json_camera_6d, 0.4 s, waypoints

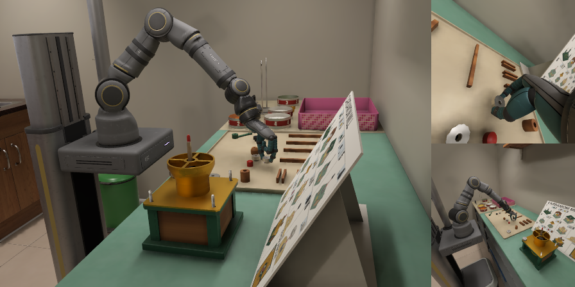R 151 41 1105, 5 96 29, 63 20 -76, 10, tips 13 23 104, 13 56 105, 6 36 54. Base. Camera 1203, -6 -96 -29
{"arm": {"position": [0.151, 0.041, 1.105], "rotation": [0.779, -0.220, 0.588, 0.626, 0.196, -0.755], "gripper": 0.010, "thumb": [0.013, 0.023, 0.104], "index": [0.013, 0.056, 0.105], "middle": [0.006, 0.036, 0.054]}, "base": [0.000, 0.000, 0.000]}

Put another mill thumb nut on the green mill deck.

{"arm": {"position": [0.128, -0.009, 1.045], "rotation": [0.646, -0.251, 0.720, 0.761, 0.149, -0.631], "gripper": 0.000, "thumb": [0.014, 0.033, 0.102], "index": [0.014, 0.047, 0.103], "middle": [0.006, 0.037, 0.053]}, "base": [0.000, 0.000, 0.000]}
